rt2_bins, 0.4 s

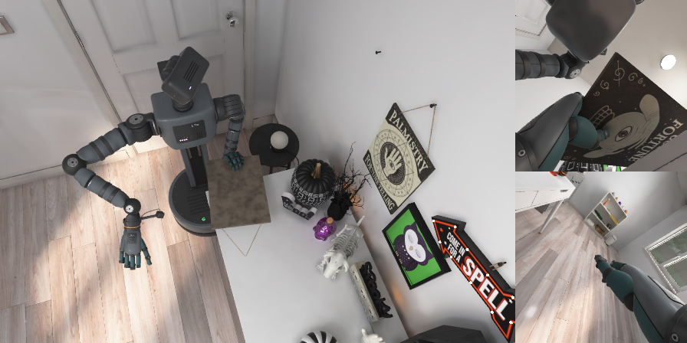R 486 -321 845, 17 -20 -96, 96 -18 21, 0, tips 65 96 80, 23 80 105, 5 84 111, -13 79 106, -31 68 91. L 204 152 818, 92 11 36, 36 5 -93, 4, tips 15 -34 125, 19 -53 126, 4 -53 124, -12 -54 121, -28 -54 110. Camera 984 -20 2317, -44 16 -89, 30 96 2

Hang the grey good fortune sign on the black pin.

0 128 130 128 128 128 128 255 128 128 128 128 128 128 128 128 128 128 128 128 128 128 128 128 129 128 128 128 128 255 128 128 128 128 128 128 128 128 128 128 128 128 128 128 128
